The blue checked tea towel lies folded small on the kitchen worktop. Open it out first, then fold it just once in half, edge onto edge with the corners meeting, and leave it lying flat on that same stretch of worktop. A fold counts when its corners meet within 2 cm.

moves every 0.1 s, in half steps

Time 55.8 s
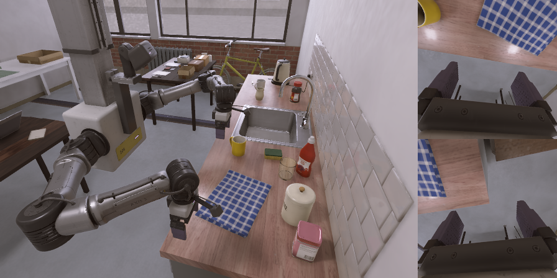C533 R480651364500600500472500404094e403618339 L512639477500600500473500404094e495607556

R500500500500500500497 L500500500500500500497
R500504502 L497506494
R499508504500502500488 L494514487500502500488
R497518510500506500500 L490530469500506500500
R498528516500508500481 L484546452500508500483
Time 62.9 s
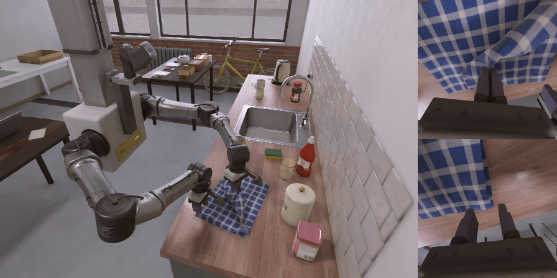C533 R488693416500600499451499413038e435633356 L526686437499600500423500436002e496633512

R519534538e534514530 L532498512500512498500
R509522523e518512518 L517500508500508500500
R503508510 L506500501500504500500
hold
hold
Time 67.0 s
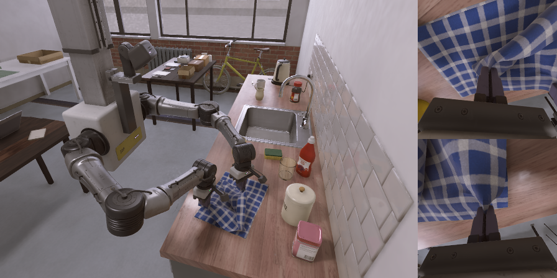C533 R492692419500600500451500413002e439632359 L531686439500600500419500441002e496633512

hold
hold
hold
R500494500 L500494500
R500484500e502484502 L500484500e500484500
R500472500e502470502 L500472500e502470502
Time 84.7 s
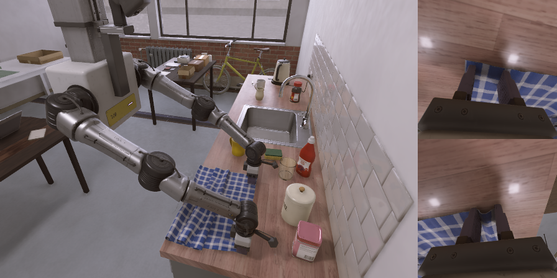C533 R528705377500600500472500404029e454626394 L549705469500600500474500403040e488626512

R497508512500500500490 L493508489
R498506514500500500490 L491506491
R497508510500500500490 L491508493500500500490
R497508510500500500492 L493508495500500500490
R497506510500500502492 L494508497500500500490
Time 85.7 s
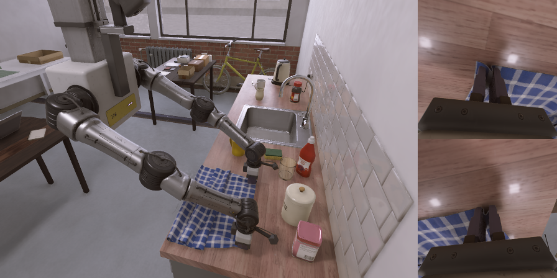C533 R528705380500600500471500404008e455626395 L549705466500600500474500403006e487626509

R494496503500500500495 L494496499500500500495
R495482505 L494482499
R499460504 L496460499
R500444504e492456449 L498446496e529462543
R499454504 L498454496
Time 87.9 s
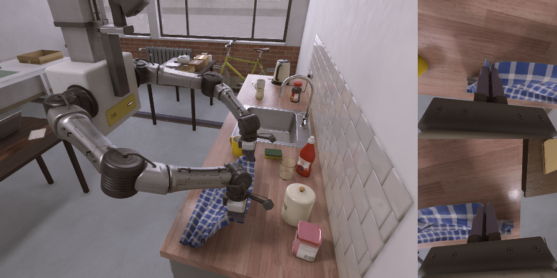C533 R522666382512599496472500404003e441599362 L543666466513599497474500403003e499603538

R480400500497500488500e467446462 L486402504497500488500e506440535
R480400502497500488500e468450470 L486402504497500488500e504438532
R482400502497500488500e469450474 L486400504497500488500
R482402502497500488500e471454477 L486400502497502488500
R482402502497500488500e469454480 L486402502497502488500
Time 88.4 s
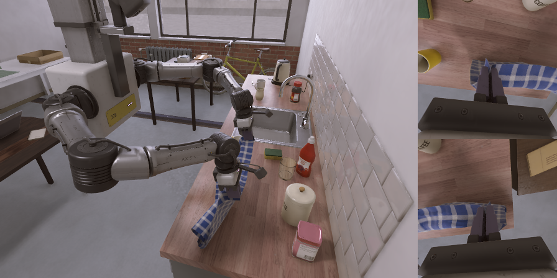C533 R517639383524597493472500404003e432585353 L539639467524597493473500404003e500587547

R482400502497500488500e472454483 L488400503497500488500
R482400504497498488500e472458485 L486400504499500488500
R482400504496498486500e472458487 L486400502499500488500
R482400502496500486500e472460489 L486400504496500486500
R484402502496500486500e475460493 L486400504496500484500
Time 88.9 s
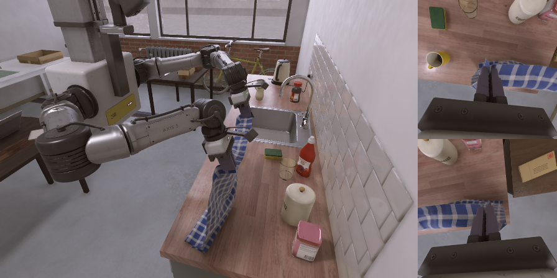C533 R512611384536593489473500404003e424573349 L536611468536593490473500404003e498572551

R484400504496500484500 L486398504496500482500
R484400504494500483500 L486400504494500483500
R484398504494500481500 L486400504494500483500
R486398504496500480500 L486398504496500482500e483448508
R486398502496500482500 L484396504496500482500e481446506
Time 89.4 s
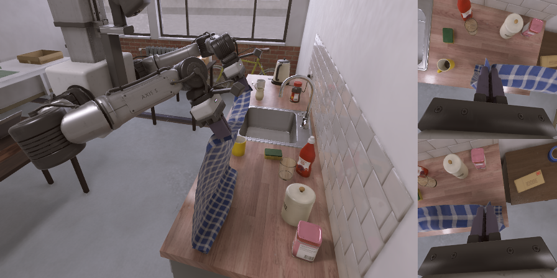C533 R508583385551585485473500404003e418563348 L532583469551585486473500404003e494559555

R486398504494500483500 L484398504496500482500e479450507
R485398506494500483500e483460506 L486400504496500482500e478452505
R485398506496500482500e483460508 L486398504494500481500
R486400504496500482500e485464508 L486398504494500481500
R486404504494500483500e487466510 L484402504496500482500
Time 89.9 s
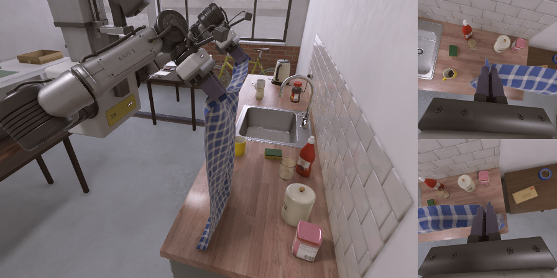C533 R504555386565574482473500404003e413553350 L528555470565574482473500404003e488546556

R488408503494500483500e489466511 L486408504496500484500
R488422503496500486500 L488424503496500486500
R490440503499500488500 L490440503497500488500
R494460501499500492500 L494458501499500492500
R498476500498500496500 L498476500500500496500
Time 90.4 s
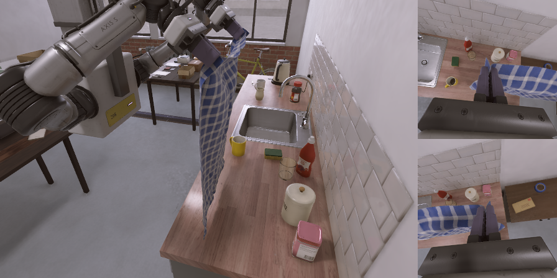C533 R501536386573565479473500404003e411546352 L525536471573565480473500404003e484538555

R500488500 L498490500
hold
L500500500
hold
hold
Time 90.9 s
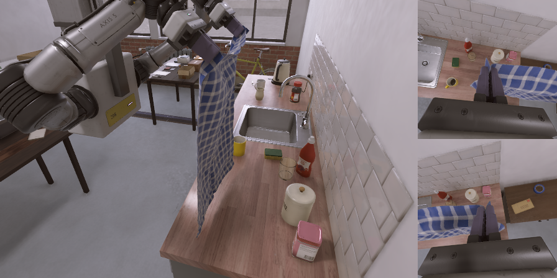C533 R501535387573565479473499404003e411546352 L524535471574565479473500404003e483537555

hold
hold
hold
R537500489 L539500489
R576500479 L578500478
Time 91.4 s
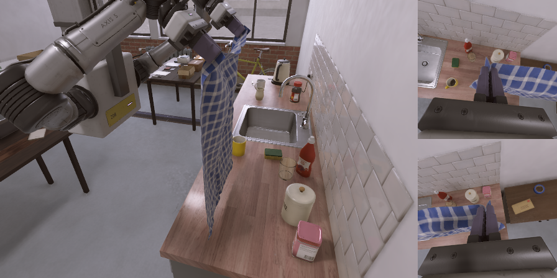C533 R503535386573565479472500404003e413546353 L527535470573565479473500404003e484538554

R594502474e550498530 L594500474e513510456
R592504475e551496534 L592502475e510508452
R590504477e555500540 L590504475e512512446
R592502477e558502545 L592504475e511514438
R592502475500500498500e561502551 L592502475e505514429
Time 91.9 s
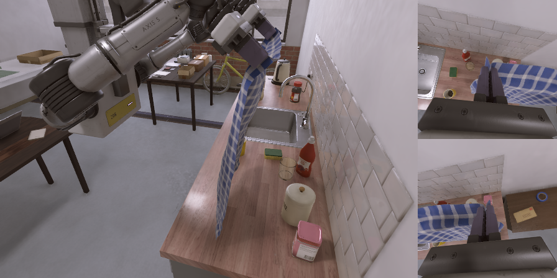C533 R529535379573565479473500404003e428546364 L552536463573565480473500404003e487541539

R586506475e557504553 L584506476e503514427
R551518486 L551518486
R514534498 L514534496
R492558503500500500500 L494558503500500500500
R486576504500500504500 L486576504500500502500
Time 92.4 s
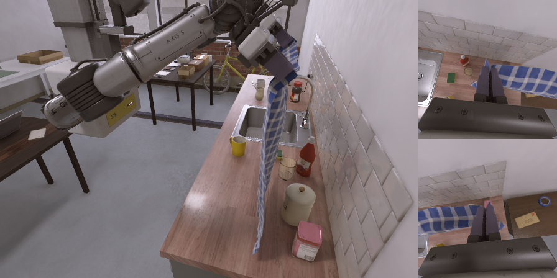C533 R539543376573565479472500404003e435550367 L563543460573565480473501404003e490546533

R480588504501500506500 L481590506501500506500
R475598507503500508500e477536459 L475598507503500510500e517534542
R463602511506500513500e473534461 L463600511504500514500e513532541
R451598514506500517500e474532465 L451596514504500516500e511532541
R439590516504500520500e470530465 L442590517506500519500e509530539
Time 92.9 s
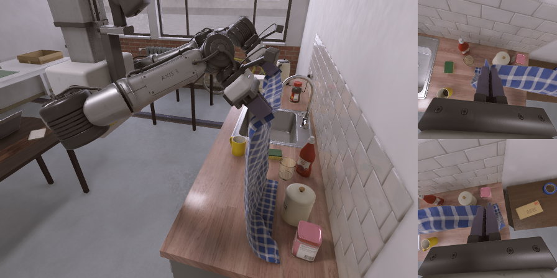C533 R531570378566572481472500404003e428560356 L554569462567572481473500404003e494556545

R432580518504500520500e468524468 L432582518507500521500e506524535
R430578519507500521500e468524470 L428578519505500522500e504524536
R428580521507500523500e471524473 L428580521507500521500e504526532
R428578521507500521500e471524475 L428578521507500521500e503526528
R428578519507500521500 L428578521507500523500e503528528
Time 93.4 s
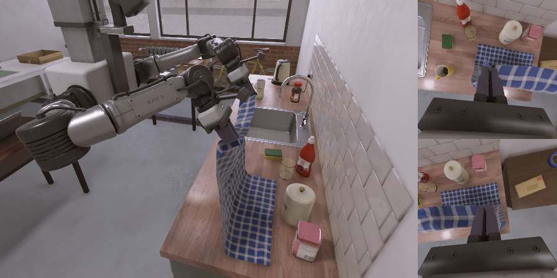C533 R511592384552584485472500404003e419567348 L535592468552584486473500404003e496563554

R428578519507500521500 L428576521507500523500e505530522
R428576521507500521500 L428576519507500521500e504530520
R428576521505500522500 L428576519505500522500e504532516
R426576521507500521500 L428578521505500522500e504536514
R426578521507500523500 L428578521507500521500e504536514
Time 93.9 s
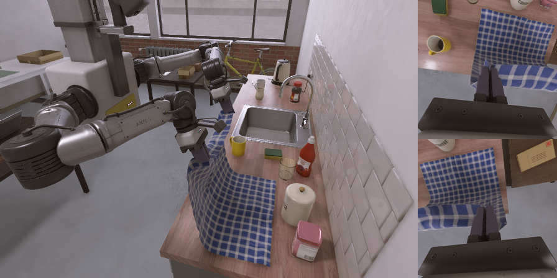C533 R491613389534593490472500404003e412574342 L515613474534593490473500404003e497572560

R428578519507500523500 L426578521507500521500e503534510
R428576519507500521500 L426576521507500521500e503536510
R428576521504500520500 L428576521507500521500e503538508
R430574521504500520500 L432574518504500520500
R434572518504500518500 L434572518504500518500
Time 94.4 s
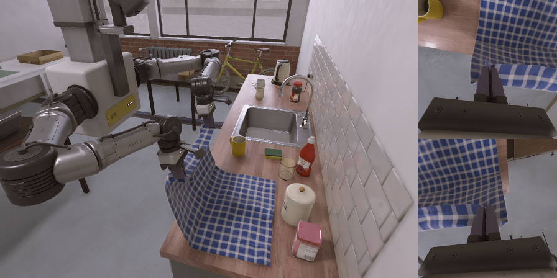C533 R471634395515599495472499404003e407581339 L495634479516599496473500404003e497582562

R437568516503500512500 L436570518504500514500
R439568516503500508500 L440568518503500510500
R442566517503500508500 L443566515503500506500
R444566517503500508500 L443566515503500506500
R444566517503500506500 L443564515501502506500e498542498
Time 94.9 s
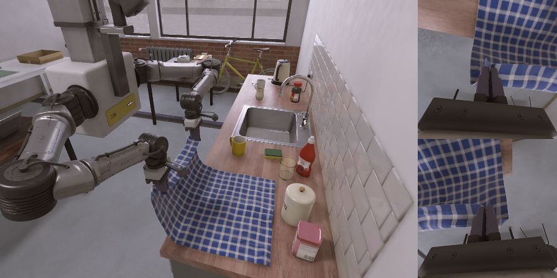C533 R455653400506600498472499404003e403591338 L479653484507600499473501404003e498595562

R441566515503498506500e490526497 L442566517501502506500e496542499
R441564515501500506500 L442566517501500508500e495544495
R443564515501500506500 L443566515503500508500
R444566517503500508500 L444566517503500506500
R442566517503500508500 L442566517501500506500
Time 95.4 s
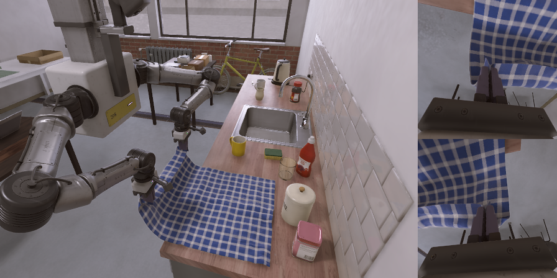C533 R439671404501600499473499404003e400599337 L463671488501600500472501404003e496608561

R442566517503500506500 L442564517501500506500
R444566517503500506500 L442566517503500506500
R443566515501500506500 L441566515503500508500
R443564515501500506500e499536508 L443566515501500508500e481554494
R445560515503500506500e499534508 L448562517501500506500e481548494
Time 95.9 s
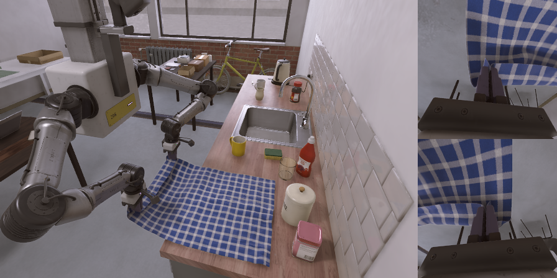C533 R423689409495600501473499404003e398610339 L447689493495600502472500404003e491624559

R451554514503500506500 L453554514500500504500
R463540511 L465540510500500504500
R479526507500500502500 L477524507
R492512503500500502500 L490510503
hold
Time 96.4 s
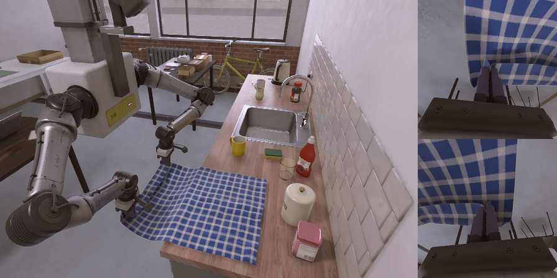C533 R415699411492600502473500404003e397616340 L438699495492600502472500404003e488632559

hold
L500500500
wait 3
L500500500502500502500
hold
L500500500500500500500
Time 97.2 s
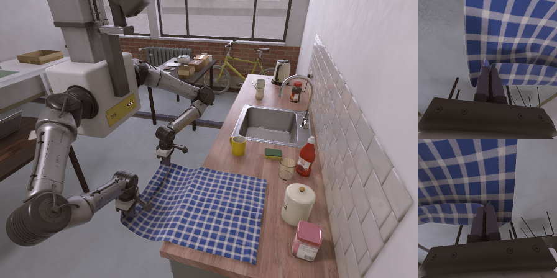C533 R415699411491600502473500404003e397616340 L438699495491600503473500404003e488632559

L500500500
hold
hold
R506494497 L506494497
R513486494 L514484496
R527472491500500502500 L527472493500500502500
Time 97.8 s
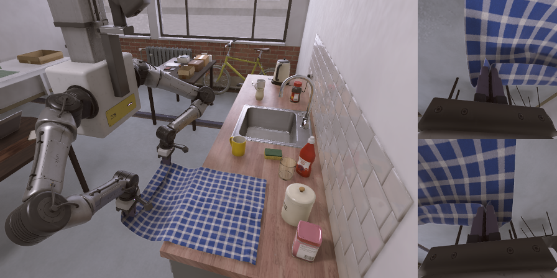C533 R416697410491600502473500404003e397615340 L440697495491600503472500404003e488631559

R539458489500500504500 L539460489500500504500
R551444486500500504500 L552444483500500504500e523444503
R560434481500500504500 L560432481502500504500e524436499
R564426480502500504500 L562426480502500504500e523432503
R560422481500498504500 L560422482e519434506
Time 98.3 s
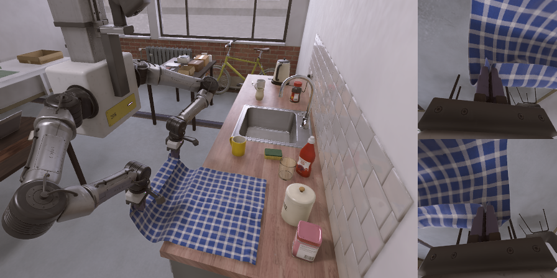C533 R430681406488599503473500404003e400604338 L454682490488599504472500404003e494616560

R558420483498498498500 L560420482500500498500e515438504
R560418482497500490500 L558418483497498492500e511440505
R558416481497500488500 L554416481496498486500e510438501
R554416481497500488500 L552416483496500486500e508438501
R554416483496500486500 L552414483496500486500e506436501
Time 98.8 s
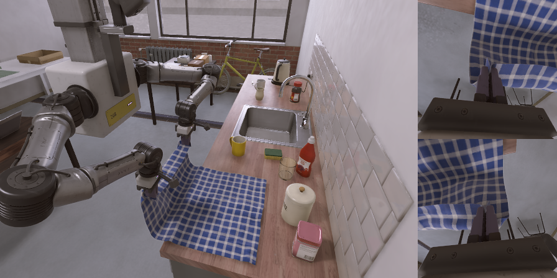C533 R446658401495600501473499404003e401592337 L469659486496600501473500404003e497599561

R554414483496500486500 L552414483497500488500
R554414483497500488500 L552414483497500488500
R556418481496500486500e506460503 L554418481496500486500
R566428480496500484500e513464506 L564428480496500484500
R580444476494500485500e523472509 L575446475496500482500
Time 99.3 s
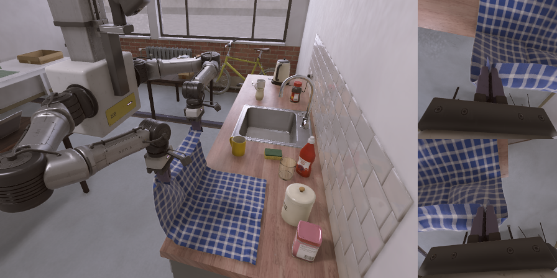C533 R462636396508600497473500404003e403582338 L485636481508600497473500404003e498584562

R587482473497498488500 L586482475496498486500
R589518473497498490500 L589516473497500490500
R582550476497500494500 L582550476499500494500
R574568479499500494500 L572568477500500496500
R568576480499500494500 L568576480500500496500
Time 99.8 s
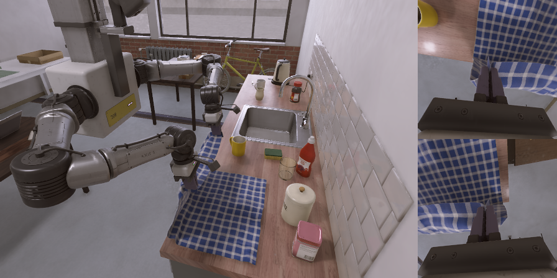C533 R485641389516599495474500403003e414585342 L507642474516599496474500404003e499588557

R564580480e540532517 L566580480497500494500e505532471
R566580480500500496500e543530523 L566580480e503536473
R566580480499500494500e543534525 L566578482499500494500e502542468
R564580480497500494500 L564580480e500546466
R564580482 L564580480498500496500e499546460
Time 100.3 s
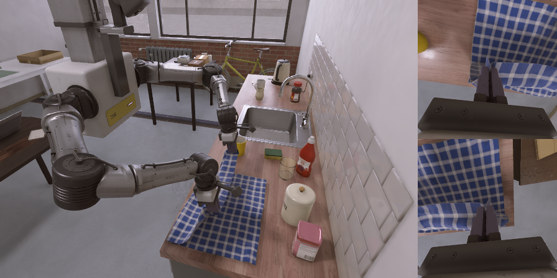C533 R503662384520598494474500404003e425594348 L525662468520598495474501403003e500598548

R566580482500500496500 L566580480497500494500e497546458
R566580482499500494500 L566580480e494548452
R564580480497498494500 L564580480500500496500e491550445
R564580480 L564580480499500494500e488550437
R562578482500500496500 L562576480497500494500
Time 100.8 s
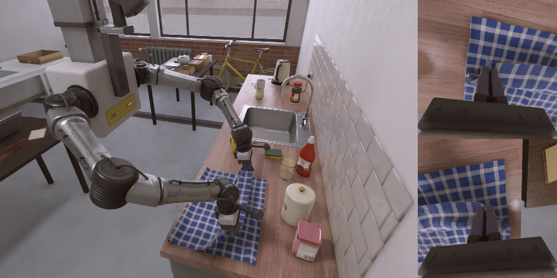C533 R521683378523597493474499403003e438606360 L544683463524597494474501403003e498611534

R559574485499500494500 L558572481497500494500
R549562486 L548562484
R539552489500500496500 L539552487500500496500
R531544490 L533544490
R525540493 L525540491
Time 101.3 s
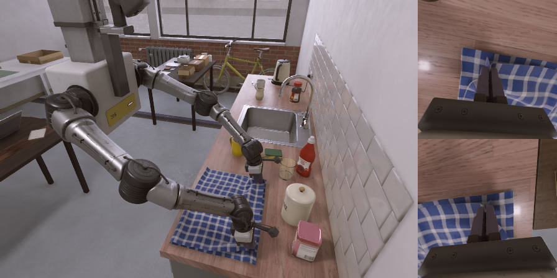C533 R534698374526596493474500403003e448620377 L557698459526596493474500403003e491622516

R520532496 L517534492
R512524499498500500509 L509524495500500500509
R504514498 L504516498
R500508498500500500521 L500508500500500500521
R500504496 L500506504
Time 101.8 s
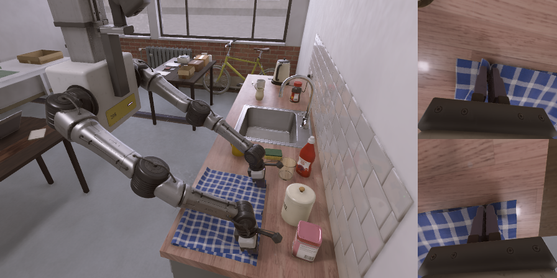C533 R537703373526596493474500403003e451625386 L559703458526596493474500403012e483626500

R497504494500500498533 L501504510500500498524
R495504491 L501504512
R494504487500500500540 L502504516500500500517
R494504485500500502535 L499504512
R494504485 L502504516
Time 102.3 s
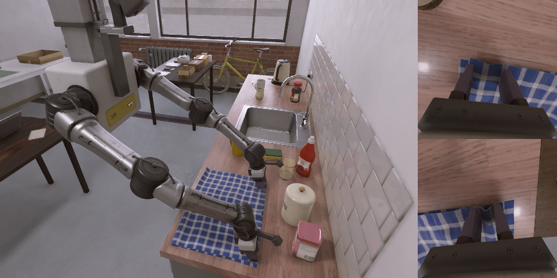C533 R536703371526596493474500403030e451625386 L560703461527596493474500403047e486626507

R495504491 L502504516
R495502491 L499502512
R495492491 L499494506
R496482497 L499482504
R496476499 L498476500
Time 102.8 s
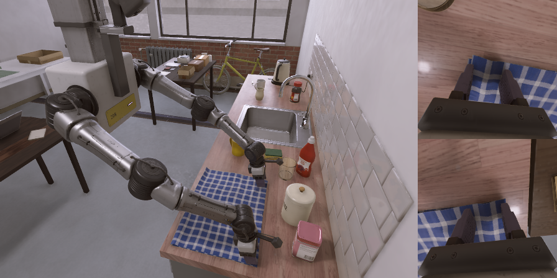C533 R535702369526596493474500403047e450623383 L560702463527596493474500403047e489625512

R494472503 L494472503
R484460504e479460446 L484460504e527464553
R472444505 L473444509500500502500
R459434507501500506500 L460432515503500506500
R445432509501500512500 L448432519503500512500
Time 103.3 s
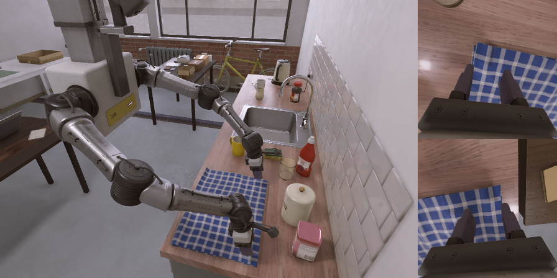C533 R530689370525597493474499403047e443613367 L555689465525596494474500403047e496615528

R443438511503500512500 L446438519504500514500
R449446508503500510500 L452448516501500512500
R463462507503500508500 L465462512501500508500
R478478505503500506500e492478487 L479478509501500506500
R490490503500500504500e500486496 L490490503
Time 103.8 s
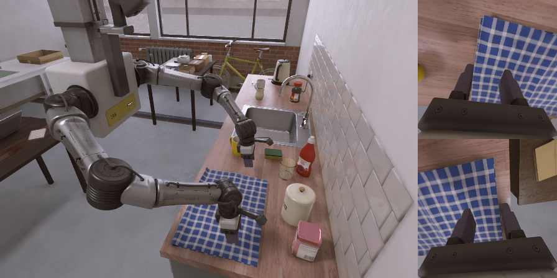C533 R518677372517598495474500403047e435603357 L544677469517598495474500403047e498608540

hold
hold
R500500500
L500500498
hold
hold
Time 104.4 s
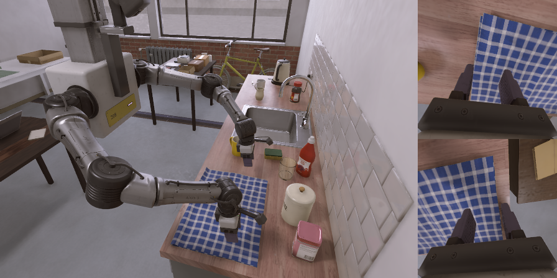C533 R518676372516598495474499403047e435603357 L543676469517598495474500403047e499608540

hold
hold
hold
hold
hold
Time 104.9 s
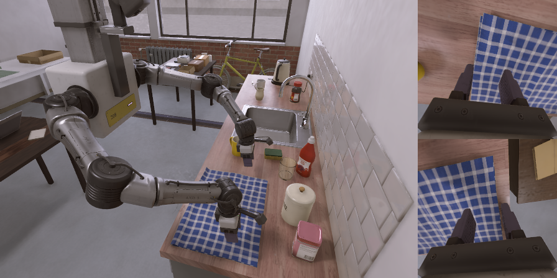C533 R518676372516598495474499403047e435603357 L543676469517598495474500403047e499608540

hold
hold
hold
hold
hold
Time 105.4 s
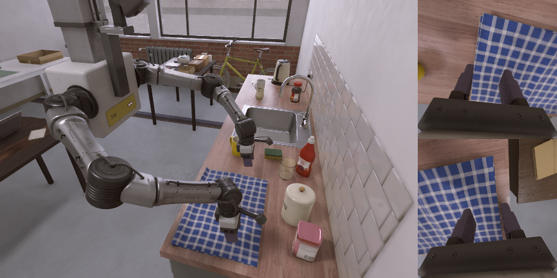C533 R518676372516598495474499403047e435603357 L543676469517598495474500403047e499608540

done
